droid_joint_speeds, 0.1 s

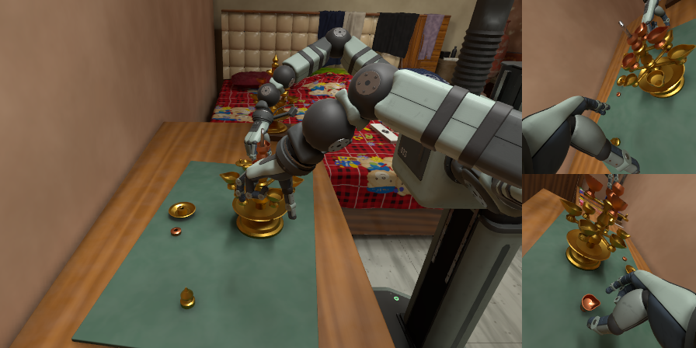R joints 133 47 35 106 20 -28 -66, 484 -171 96, -21 16 -97, 65 76 -1, 31, tips 13 10 105, 13 69 106, 6 37 62, -8 34 55. L joints 140 58 63 112 60 -16 -63, 482 220 214, 0 0 -100, -83 56 0, 81, tips 12 10 103, 20 -89 104, 5 -90 105, -8 -34 55. Torso joints 618. Base. Camera 508 693 547, -2 -87 -50, -100 1 2

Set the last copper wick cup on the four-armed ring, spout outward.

[-0.32, -0.09, 0.16, -0.07, -0.04, 0.18, -0.02, 0.62, 0.000, 0.000, 0.000, 0.000, 0.000, 0.000, 0.000, 0.000, 0.000, 0.000, 0.000, 0.000, 0.00, -0.01, 0.00, 0.00, 0.00, 0.00, 0.01, 0.00, 0.000, 0.000, 0.000, 0.000, 0.000, 0.000, 0.000, 0.000, 0.000, 0.000, 0.000, 0.000, -0.002, 0.000, 0.000, 0.00]
